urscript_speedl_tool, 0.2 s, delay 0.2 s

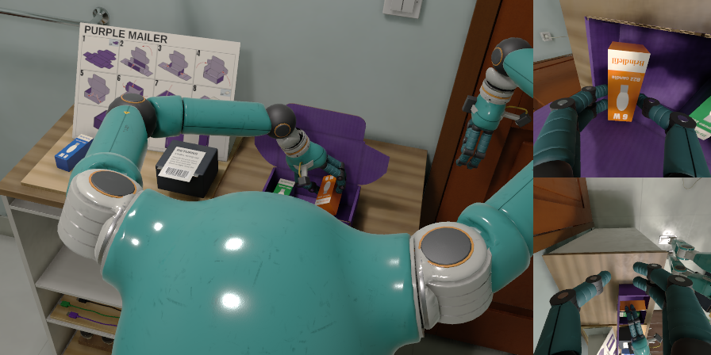R 449 771 1010, -12 99 2, -23 -1 -97, 30, tips 0 -24 145, 12 23 147, -12 23 147. L 176 911 1053, 53 84 11, -84 50 19, 33, tips 0 26 145, 12 -24 146, -12 -25 146. Base. Camera 995, 2 64 76, 100 -4 0

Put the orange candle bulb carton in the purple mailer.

speedl(in_tool([0.000, 0.000, 0.000, 0.00, 0.00, 0.00]), a=5) # right
rq_move(194) # right
set_thumb([0.000, 0.000, 0.000]) # right
set_index([0.000, 0.000, 0.000]) # right
set_middle([0.000, 0.000, 0.000]) # right
speedl(in_tool([0.006, 0.012, 0.062, 0.00, 0.00, 0.00]), a=5) # left
rq_move(217) # left
set_thumb([0.000, 0.000, 0.000]) # left
set_index([0.000, 0.000, 0.000]) # left
set_middle([0.000, 0.000, 0.000]) # left
set_base([0.000, 0.000, 0.00])
